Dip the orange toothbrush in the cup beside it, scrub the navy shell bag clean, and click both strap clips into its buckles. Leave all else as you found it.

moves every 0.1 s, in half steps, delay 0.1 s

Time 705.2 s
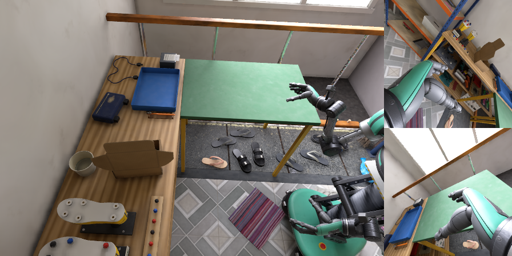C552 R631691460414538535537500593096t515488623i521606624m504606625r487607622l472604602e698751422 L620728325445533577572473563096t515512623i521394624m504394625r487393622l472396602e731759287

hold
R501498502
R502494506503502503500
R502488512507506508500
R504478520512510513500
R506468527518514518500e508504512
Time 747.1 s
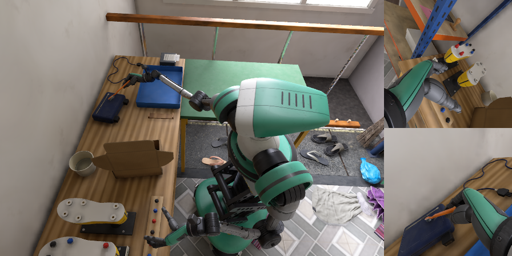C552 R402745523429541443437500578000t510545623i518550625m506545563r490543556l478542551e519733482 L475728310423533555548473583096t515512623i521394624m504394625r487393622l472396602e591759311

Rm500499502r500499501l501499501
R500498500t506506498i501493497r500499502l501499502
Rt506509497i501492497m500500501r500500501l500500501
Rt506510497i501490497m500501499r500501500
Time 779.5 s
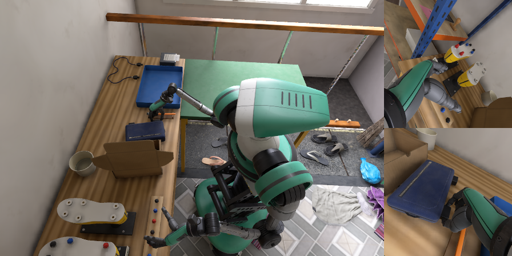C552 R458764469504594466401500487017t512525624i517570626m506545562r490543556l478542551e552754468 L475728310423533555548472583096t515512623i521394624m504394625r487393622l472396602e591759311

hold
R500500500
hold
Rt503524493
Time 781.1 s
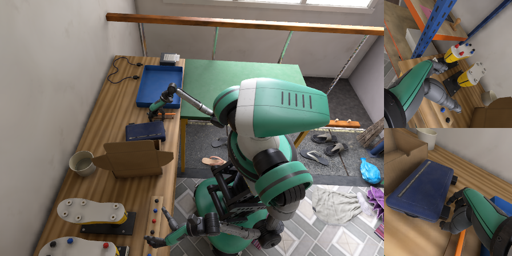C552 R458764469504594466401500487031t514515624i516579625m506543570r490540561l479539554e552754468 L475728310423533555548473583096t515512623i521394624m504394625r487393622l472396602e591759311

Rm500501503r500500502l500500503
R501490502r500500502
R501472504r500500502l500500502
R498450509t500504500i500496500m500500501l500500502 L501500504496500499500
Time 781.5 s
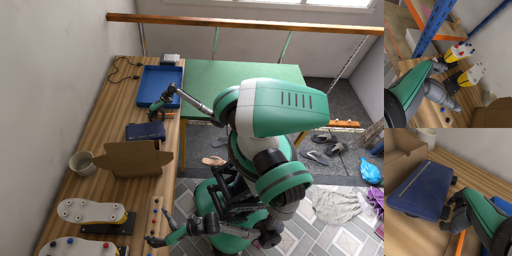C552 R458763470504594466401500487032t514515624i515579625m506544574r490540565l479539558e551754469 L475728310423533555548473583096t515512623i521394624m504394625r487393622l472396602e591759311

R494430516500504500500t501506500i501494500m500499500l500500501 L503504516485504500500
R487424521500514500500t500501500i500499500m500500501 L503508530471506500500
R479444521502532499500t500504500i500496500m500501500 L505512544460508499500
R473466521504548499500t500499500i499501500m500501500 L508514554452510500500
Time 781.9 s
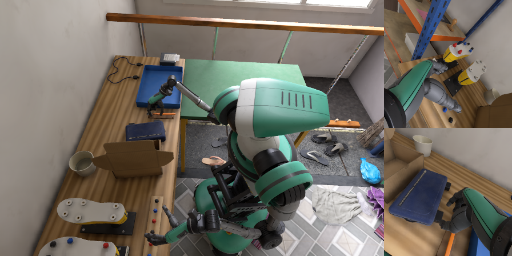C552 R456749473502594466400500494026t515518624i515575625m506543574r490540566l478539559e545751473 L476730315425541551550485585096t515512623i521394624m504394625r487393622l472396602e593759310

R470476517506554500500 L509516556448512501500
R470480517506552500500t500499500i500501500 L507516557448512501500
R470480517504552499500 L507516558448510499500e500496487
R468480518502554499500 L507516558448510499500
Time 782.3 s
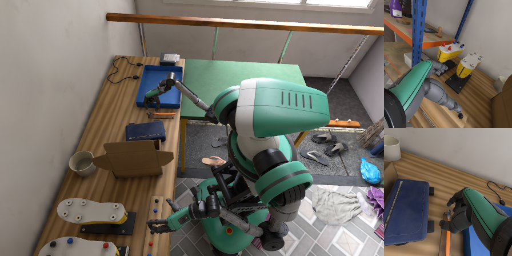C552 R449744477490595471405500532026t515518624i515575625m506544574r490540566l478539559e542751473 L477734326428558538557517580096t515512623i521394624m504394625r487393622l472396602e595758308

R468480518501554502500 L507516558448512499500
R470482517499552502500 L507518558448512501500
R470482517499552502500 L507518558448512501500
R469480516497552503500 L507518558448512499500
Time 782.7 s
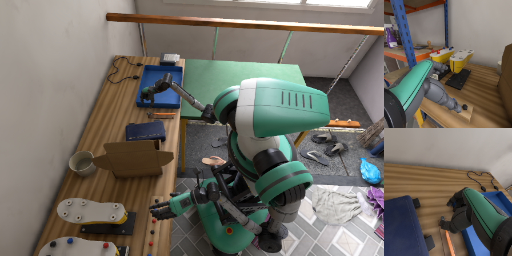C552 R442740481479595476425500566026t515518624i515575625m506544574r490540566l478539559e535749471 L479738338431570518563546563096t515512623i521394624m504394625r487393622l472396602e593758307

R469480516495552506500 L507518558448512499500e479500500
R471482515496552507500 L507520558450510500500e477500501
R471482515498550507500 L507518557452510500500
R475484514498544507500 L507516550456510501500
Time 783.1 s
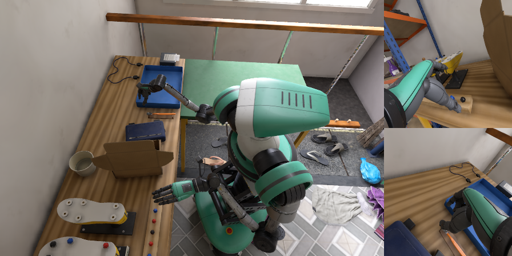C552 R435736485467593483456500590026t515518624i515575625m506544574r490540566l478539559e526747469 L481742350432573495567565535096t515512623i521394624m504394625r487393622l472396602e588758309

R483488512498532507500 L505514536466508500500
R489494505499520504500 L503510522479506500500
R494496502 L503502510
hold
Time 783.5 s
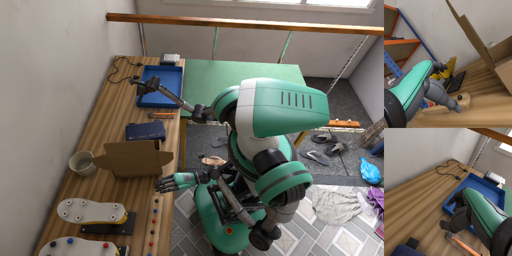C552 R431734487461591490475500597026t515518624i515575625m506544574r490540566l478539559e521746467 L481744357431570483568571517096t515512623i521394624m504394625r487393622l472396602e586758309

L500500500
hold
Lt502499500i500499499
Lt527482502i501494497m500494499r500498500
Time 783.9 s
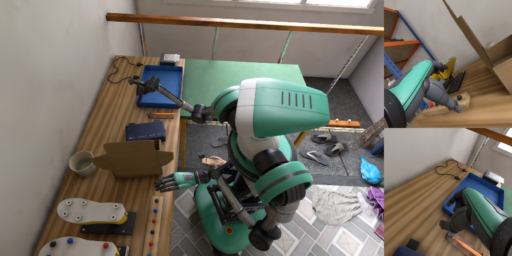C552 R431734487461592490475500597026t515518624i515575625m506544574r490540566l478539559e521746467 L481744357431570483568571517096t515512623i521394624m504394625r487393622l472396602e586758309

Lt554452492i503477488m500480496r499489496l498497498
Lt556424473i504470481m500466488r497476488l495493495
Lt525412455i504473480m500467484r496472483l491486489
Lt489428458m500479486l490484486
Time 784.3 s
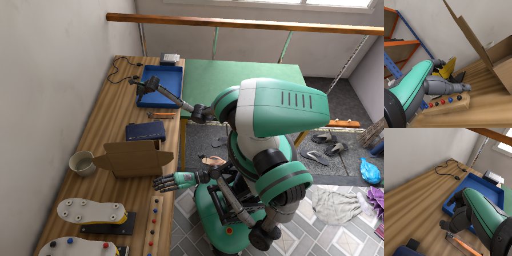C552 R431734487461592490475500597026t515518624i515575625m506544574r490540566l478539559e521746467 L481744357431570483568571517071t576454609i524369610m504366618r486375614l469393601e586758309

Lm501490491r498488490l493489489
Lt488485490m501492492r499492492
Lt492494497i500499499r499494494l499499499
Lt495497500l499497497 B498500500
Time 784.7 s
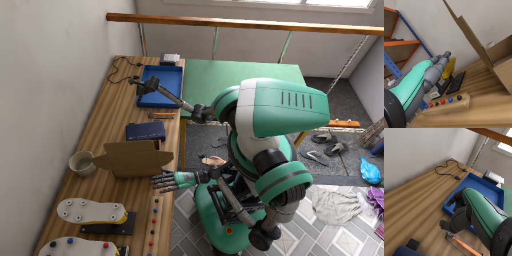C552 R431734487461592490475500597026t515518624i515575625m506544574r490540566l478539559e521746467 L481744357431570483568571517030t561399575i526359600m505349604r483357600l461381590e586758309

Lt495499501l500499498 B489502500
Lt498499500i500499499 B475504500
R509494502 B460507501
Ll499496495 B449508501
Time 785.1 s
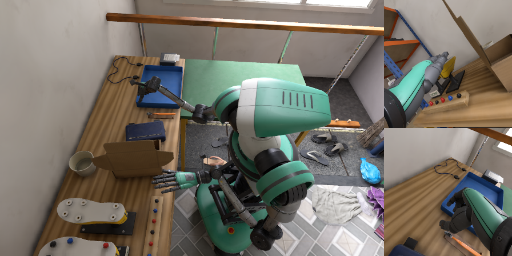C552 R436735488462592490475500597026t515518624i515575625m506544574r490540566l478539559e531746469 L487745358431571483569571517029t556396575i526358599m505347602r482355598l461382591e596758311

Li500499499 B443510501
Lt501500500 B441510500
B443509500
Lt501501500i500499499 B450508501
